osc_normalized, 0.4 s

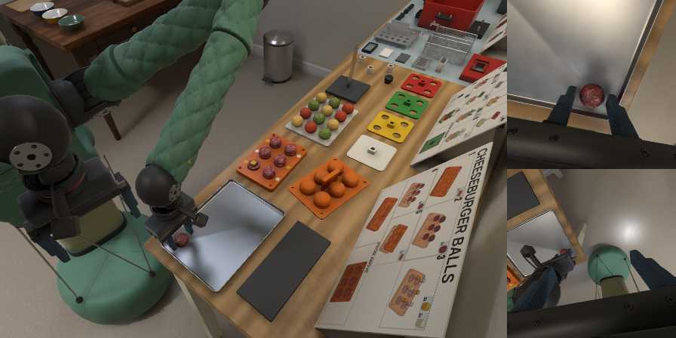R 637 78 1139, 0 0 -100, 0 -100 0, 110. L 574 206 882, 0 0 -100, 20 -98 0, 46. Base. Camera 1010 108 1579, -52 41 -75, 65 76 -4

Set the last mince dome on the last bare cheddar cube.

[0.000, 0.000, 0.000, 0.000, 0.000, 0.000, -1.00, 0.005, -0.001, -0.008, -0.003, 0.003, 0.000, 0.40, 0.000, 0.000, 0.000]
